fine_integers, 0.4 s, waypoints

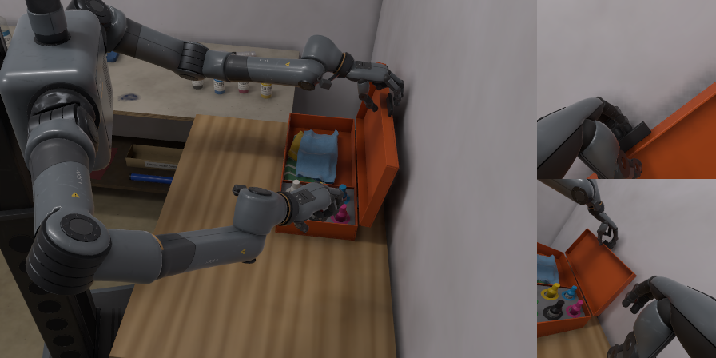R 553 -268 224, 39 18 -90, 83 36 43, 62, tips 17 7 123, 27 86 125, 6 86 125, -13 40 67. L 809 44 279, 47 -15 -87, -83 26 -50, 41, tips 17 -18 123, 26 -76 125, 6 -76 124, -13 -40 67. Base. Camera 270 -999 1027, 17 72 -67, 98 -19 4
55262,-26757,22358,15675,23898,5468,6205,1688,720,12341,2709,8559,12489,560,8590,12471,-1308,4003,6673,80933,4386,27929,-16440,22348,-5992,4137,1694,-1788,12329,2618,-7585,12451,560,-7564,12418,-1310,-4019,6659,0,0,0

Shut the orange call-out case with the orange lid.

55280,-26756,22366,15675,23897,5469,6232,1696,706,12340,2669,8581,12488,560,8596,12471,-1325,3974,6685,80874,4401,26917,-16368,22290,-5975,4174,1704,-1769,12329,2616,-7515,12447,560,-7603,12438,-1314,-3967,6670,1,0,1
